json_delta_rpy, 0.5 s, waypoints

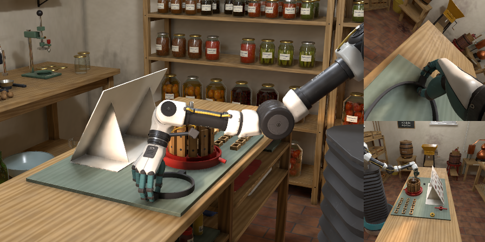R 614 -158 29, 0 0 -100, 49 87 0, 35, tips 15 21 124, 24 72 125, 7 71 125, -10 40 66, -21 39 60. Base. Camera 630 1142 639, -7 -95 -29, -100 7 0

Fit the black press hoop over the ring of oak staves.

{"arm": {"position": {"x": 0.0, "y": 0.0, "z": -2.0}, "rotation": {"roll": 0.0, "pitch": -0.1, "yaw": 0.0}, "grip": 0.13, "thumb": {"thumb_x": 5.2, "thumb_y": 41.8, "thumb_z": -17.8}, "index": {"index_x": -2.8, "index_y": -21.1, "index_z": -6.2}, "middle": {"middle_x": -1.4, "middle_y": -19.8, "middle_z": -8.4}, "ring": {"ring_x": 0.0, "ring_y": 0.0, "ring_z": -3.0}, "little": {"little_x": 0.5, "little_y": 0.0, "little_z": -3.1}}, "base": {"forward": 0.6, "left": 0.2, "turn_left": 0.0}}
